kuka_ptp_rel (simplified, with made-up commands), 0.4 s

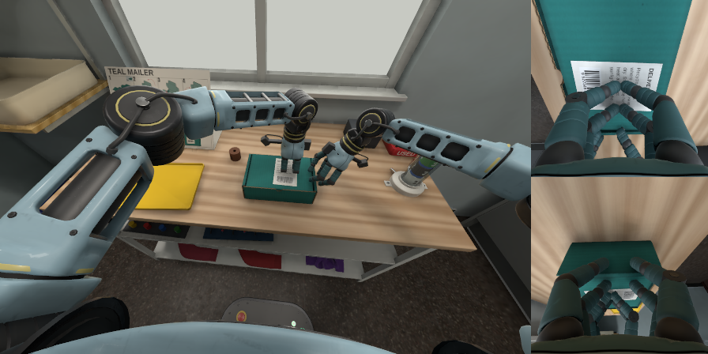R joints 91 45 -98 90 -68 66 40, 513 -122 80, -2 43 -90, -100 0 2, 27, tips 18 -21 131, 19 22 131, -19 22 131, -19 -20 131. L joints 101 -1 -111 61 -71 77 57, 530 -32 85, 3 0 -100, 100 -1 3, 0, tips 19 8 129, 19 -6 129, -19 -7 129, -19 6 129. Torso joints 606. Base. Head 6 50. Camera 126 6 521, 63 6 -77, 10 -100 0

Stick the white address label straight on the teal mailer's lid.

R: PTP_REL {A1 -0.02, A2 -0.09, A3 0.00, A4 -0.13, A5 0.02, A6 0.02, A7 -0.03}
R: SET_ring({ring_x 0.0, ring_y -1.3, ring_z -0.3})
L: PTP_REL {A1 -2.06, A2 -3.70, A3 0.34, A4 -9.67, A5 0.27, A6 1.79, A7 -5.29}
L: GRIP(4.8)
L: SET_thumb({thumb_x 0.0, thumb_y 2.6, thumb_z 0.6})
L: SET_index({index_x 0.0, index_y -3.9, index_z 1.4})
L: SET_middle({middle_x 0.0, middle_y -3.3, middle_z 1.3})
L: SET_ring({ring_x 0.0, ring_y 4.1, ring_z 1.1})
